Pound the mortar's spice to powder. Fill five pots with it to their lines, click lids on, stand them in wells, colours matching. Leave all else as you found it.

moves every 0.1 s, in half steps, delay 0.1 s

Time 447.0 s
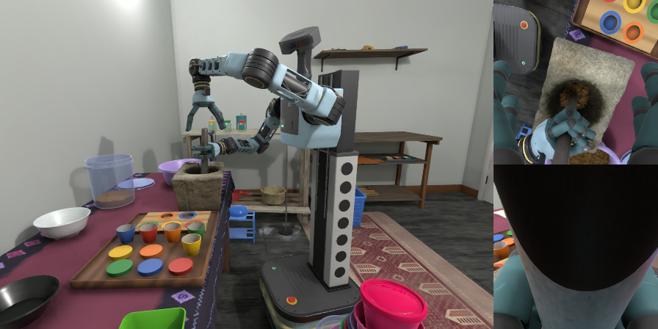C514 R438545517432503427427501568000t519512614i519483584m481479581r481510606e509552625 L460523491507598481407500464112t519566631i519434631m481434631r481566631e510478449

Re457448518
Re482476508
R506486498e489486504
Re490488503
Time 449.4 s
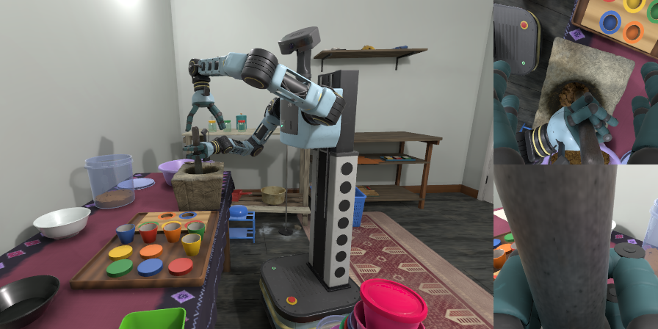C514 R436545504432505427426500568000t519512614i519483584m481480581r481510605e507560612 L459523492508598480407500464112t519566631i519434631m481434631r481566631e510478449

R544494507i500495501e512500517
R543394518m500497504e460456540
R535502524i500496501e521494533
R534598529m500496503e572524521
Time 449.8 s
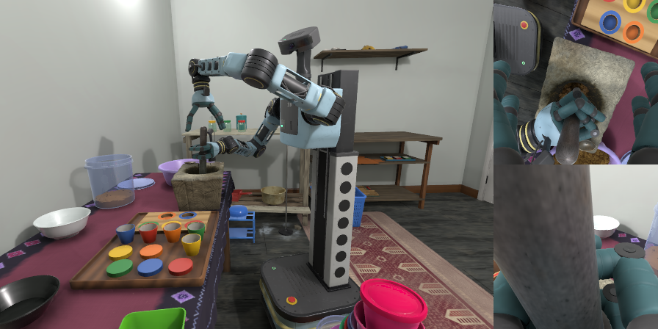C514 R442545506432504427426500568000t519512614i519483584m481480581r481511604e511561615 L460523492508598481407500464112t519566631i519434631m481434631r481566631e510478449

R522492535503500497500m500496502e508478544
R515394539e449432558
R500494540m500495501e503474541
R498608539e563518513
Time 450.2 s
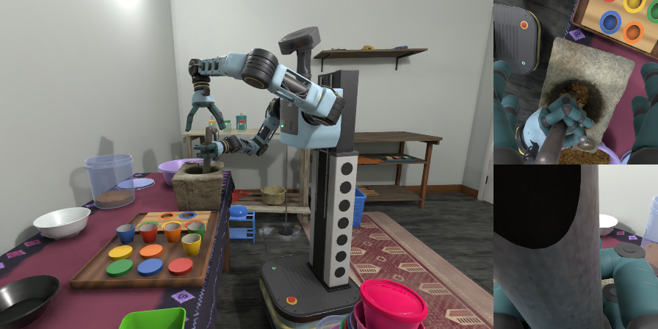C514 R445545511432504427427500568000t519512614i519483584m481480581r481511605e513558621 L460523492508598481407500464112t519566631i519434631m481434631r481566631e510478449

R490524533e507482529
R486382528e424414550
R473456526m500495501r500509488e454452534
R471600522m500495501r500509488e530524488
